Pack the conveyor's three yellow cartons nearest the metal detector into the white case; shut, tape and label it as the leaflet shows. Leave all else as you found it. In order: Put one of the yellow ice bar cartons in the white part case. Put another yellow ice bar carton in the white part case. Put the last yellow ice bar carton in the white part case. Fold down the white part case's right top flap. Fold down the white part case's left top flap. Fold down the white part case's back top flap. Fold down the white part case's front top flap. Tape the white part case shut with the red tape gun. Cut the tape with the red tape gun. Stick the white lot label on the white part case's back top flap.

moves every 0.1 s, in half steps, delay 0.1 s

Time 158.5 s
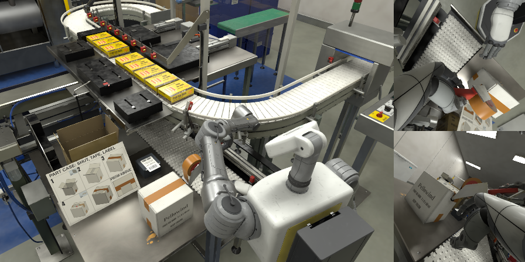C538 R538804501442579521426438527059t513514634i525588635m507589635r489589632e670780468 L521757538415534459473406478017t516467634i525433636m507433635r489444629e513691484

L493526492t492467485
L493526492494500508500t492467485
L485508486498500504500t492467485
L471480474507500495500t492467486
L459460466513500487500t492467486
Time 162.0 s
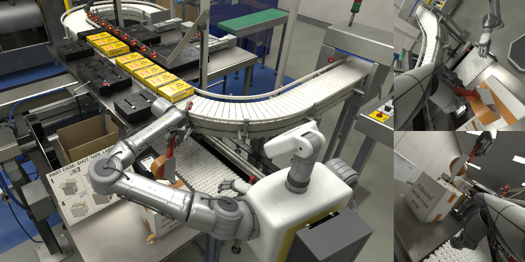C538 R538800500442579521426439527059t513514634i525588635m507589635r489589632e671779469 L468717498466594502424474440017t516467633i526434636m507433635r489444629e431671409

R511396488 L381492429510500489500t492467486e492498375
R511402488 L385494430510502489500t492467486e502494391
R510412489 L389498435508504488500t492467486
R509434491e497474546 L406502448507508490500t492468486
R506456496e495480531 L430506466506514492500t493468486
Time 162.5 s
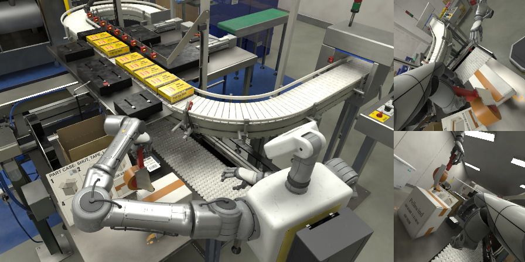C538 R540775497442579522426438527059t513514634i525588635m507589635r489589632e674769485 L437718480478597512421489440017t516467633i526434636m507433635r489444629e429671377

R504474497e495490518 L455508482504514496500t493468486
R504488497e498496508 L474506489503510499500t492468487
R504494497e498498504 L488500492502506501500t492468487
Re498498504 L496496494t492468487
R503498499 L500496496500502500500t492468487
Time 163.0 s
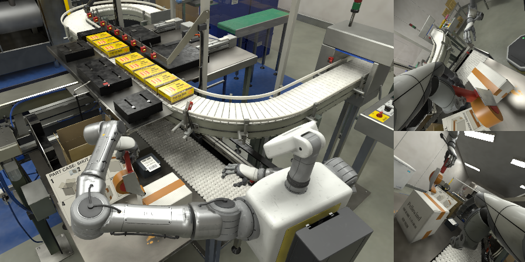C538 R540770497442579521426439527059t513514634i525588635m507589635r489589632e673766489 L427720477483597518415495447016t516466633i526434636m507433635r489444629e429672372

L503496499t493468487
L504494500500500500500t492468487i496520492
Lt493468487
L504494497t493468487
Lt492468487
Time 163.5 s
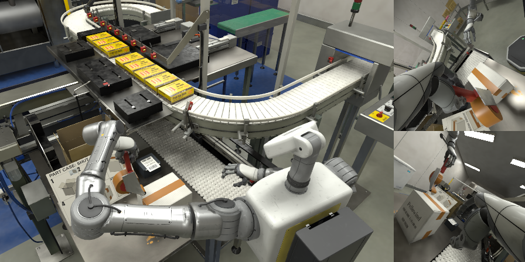C538 R540770497442579522426439527059t513514634i525588635m507589635r489589632e673766490 L427720477484597518415496448016t516466633i525434636m507433635r489444629e429673372

Lt492468486i498521491
R506500501 L506496501t492469487
L508496502t492468487i497520492
Lt493468487i496518493
Lt493468487
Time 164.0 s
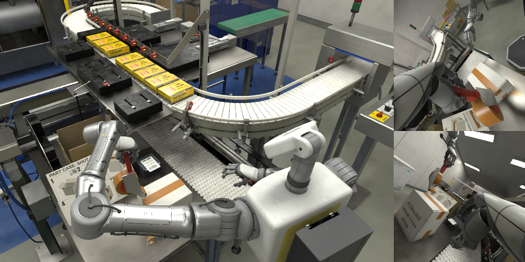C538 R541770497442579522426439527059t513514634i525588635m507589635r489589632e674766489 L427720477484597518415496448016t516467633i527435636m507433635r489444629e429673373

R504498497 Lt493468486i496519492
Lt493468486
Lt493468487 B500503500
Lt493468487 B499511500
R501498498 Lt493468487 B499520500
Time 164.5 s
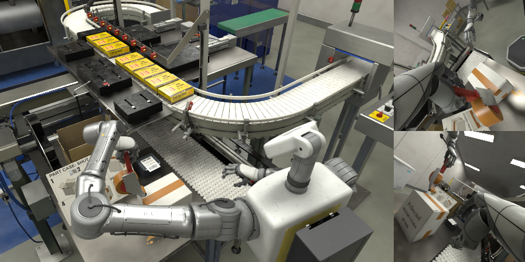C538 R541770497442579521426438527059t513514634i525588635m507589635r489589632e673766489 L427720477484597518415495448016t516467633i527434636m507433635r489444629e429673372

Lt493468487 B498528500
Lt493468487 B498536500
L498496495t493468487 B497544500
Lt493468487 B497551500
Lt493468487 B497556499
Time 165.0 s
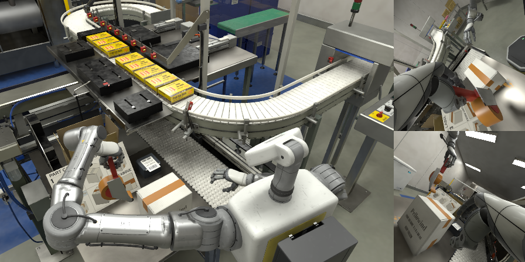C538 R524770487442579521426438527059t513514634i525588635m507589635r489589632e659766481 L410720467484597518415495448016t516467633i527434636m507433635r489444629e415673364

Lt493468487 B497561499
Lt493468487 B496564500
Lt493468487 B496566500
Lt493468487i496520492 B496567500
Lt494468487 B496567500
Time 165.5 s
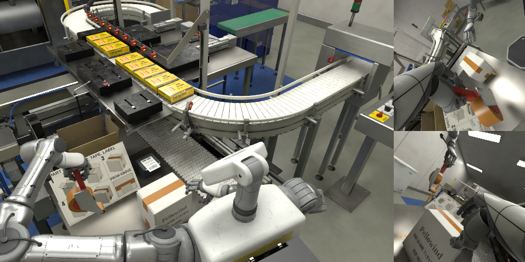C538 R495770469442579522426439527059t513514634i525588635m507589635r489589632e631766463 L381720449484597518415496448016t516467633i527434636m507433635r489444629e386673347

Lt494468487 B496565500
L504494500500500500500t494468487i495519492 B496562500
Lt494468487 B496557500
Lt494468487 B497552500
L507494499t494468487i496520492 B497546500
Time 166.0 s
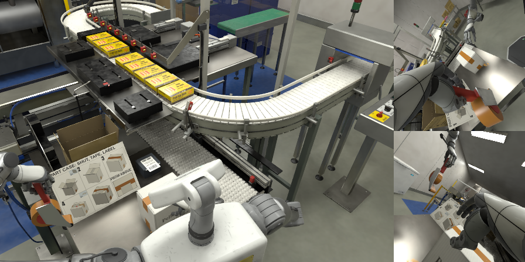C538 R466770452443579522426439527059t513514634i525588635m507589635r489589632e601765446 L352720432484597518415496448016t516467633i526434636m507433635r489444629e357673329

Lt494468487 B498539500
Lt494468487 B498532499
Lt494468487 B499523500
Lt494469487i497521491 B499514500
Lt494469487
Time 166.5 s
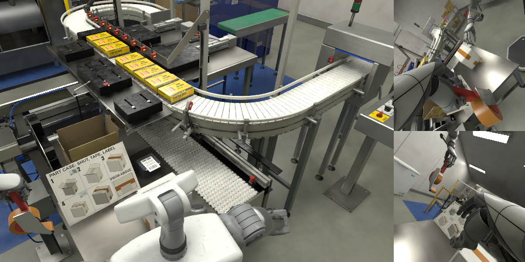C538 R450770443443579522426439527059t513514634i525588635m507589635r489589632e585765435 L336720423485597518415496448017t516467633i525434636m507433635r489444629e339673319

Lt494469487
Lt494468487i496520492m499512495
Lt494468487
Lt494468487
Lt494468487
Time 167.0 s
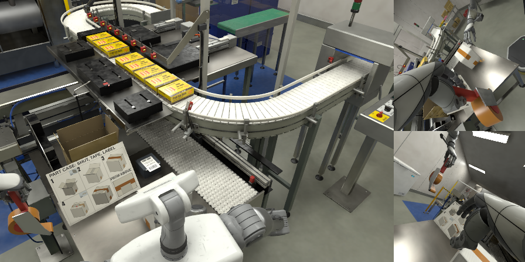C538 R451770443442579522426439528059t513514634i525588635m507589635r489589632e583766435 L337720423484597518415496448016t516467633i527435636m507433635r489444629e338673319

Lt494468487
Lt494468487
Lt494468487
Lt495468487
L510500507502504501500t495468487
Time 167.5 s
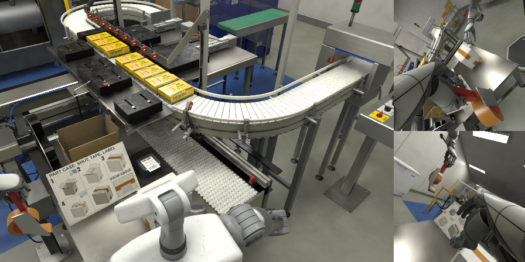C538 R450770443442579522426439528059t513514634i525588635m507589635r489589632e583766435 L337720423484597518415496448016t516467633i528435636m507433636r489444629e338673318

L539514542504520500500t495468487
L568530577507534499500t495469487
L582538595510540498500t495469487m500512494
L584540596510542498500t495469487e495544612
L583538594512542499500t495469487e504540612
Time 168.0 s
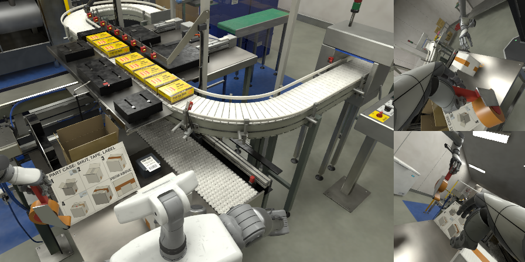C538 R450770443443579522426439528059t513514634i525588635m507589635r489589632e583766435 L350728440491596527404499471016t516467633i528435636m507433635r489444629e336680333

L582534591512542499500t495468488
L582534591512542499500t495468488
L581536593512542499500t495468488
L580538594512540499500t496468487e548544627
L580538594512540499500t496468487e558538628
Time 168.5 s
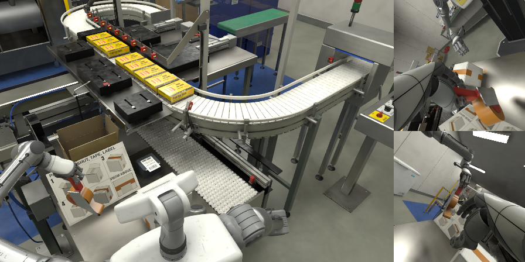C538 R450770443443579522426439528059t513514634i525588635m507589635r489589632e583766435 L372739466506593536401502511016t516467634i528435636m508433635r489444629e340693365

L580538594512542499500t496468487e573534627
L577538591512540499500t496468487e586530627
L571542581512536499500t496468487i494520492e592528614
L559546570512530499500t496468487e593528594
L544554551514522498500t497468487i495521491e577528570
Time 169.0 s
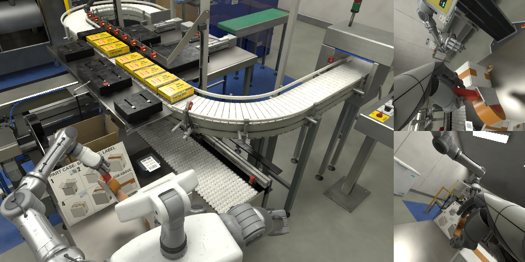C538 R451770443443579522426439528059t513514634i525588635m507589635r489589632e583766435 L393751492523589539412502547016t516467634i526435636m508433635r489444629e360702398

L528562532515514497500t497468487e556534544
L512566513516508495500t497468487e530542520
L502572501515502492500t497468487e514548503
L495574493515500492500t497468487e505552491
L491568487513500493500t497468487e502548487
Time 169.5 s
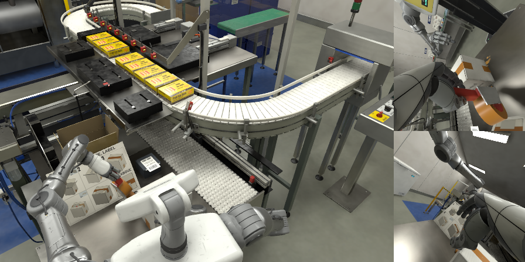C538 R451770443442579522426438528059t513514634i525588635m507589635r489589632e583766434 L399770499532582547417501556016t516467634i526435636m508434635r489444630e373712408

L481552468505498498500t497468487e480536472
L470536449499498502500t497468487e463526459
L461526440t497468487e457520456
L460526437t497468487e460520455
L461528440t497468487e464520455
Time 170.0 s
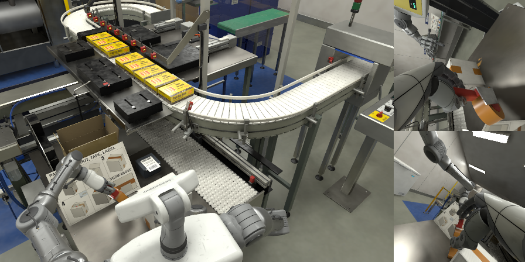C538 R451770443442579522426438528059t513514634i525588635m507589635r489589632e583766435 L392783488533581549417500555016t516467634i526435636m508434635r489444630e366721398

L463532441t497468487m499510496e469520455
L463532441t497467487e472518454
L465534442t497467487e476518459
L466540447t498467487e484520465
L469546451500502500500t498467486e491522469
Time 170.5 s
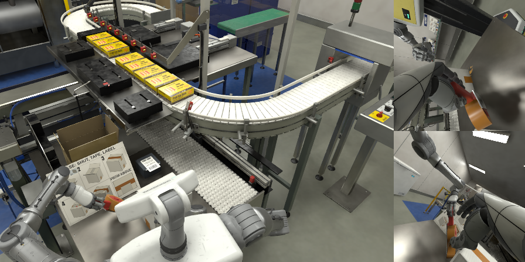C538 R451770443442579522426438528059t513514634i525588635m507589635r489589632e583766435 L382792473533580550417500555016t516467634i526435636m507435634r489444630e356727383

L471548452t498467486m499509497e494522472
L472550454t498467486e497522474
L475556460501500503500t498467486e501522480
L478560464t498467486
L481562466t498467486
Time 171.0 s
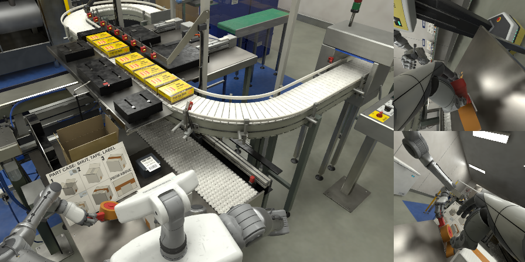C538 R451770443442579522426439528059t513514634i525588635m507589635r489589632e583766435 L374807462534579551417500556016t516467634i525435636m506435634r489444630e353733374

L484564469t498467486
L486568475501500503500t498466486
L488564480t498466486i496522491
L492554485t498466486m500508498r500496503
L497536492499500502500t498475492i498516494m500506499r500497502
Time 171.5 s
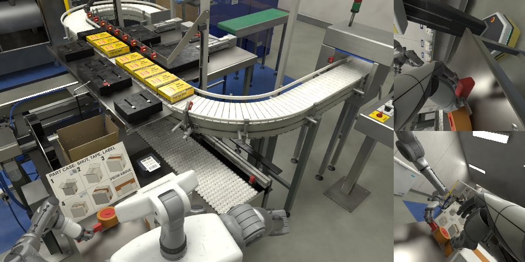C538 R451770443443579522426439528059t513514634i525588635m507589635r489589632e583766435 L370825455535578551417501556016t516468634i525435636m507435634r488447627e358742374

L499518497t499492498i500504498m500502499r500499501
Lt500500499i501499500m499500499
Lt500500499i500498500r500498501
L503496499i500498500m500500499
Lt500500499i500498500m500500499r500497500
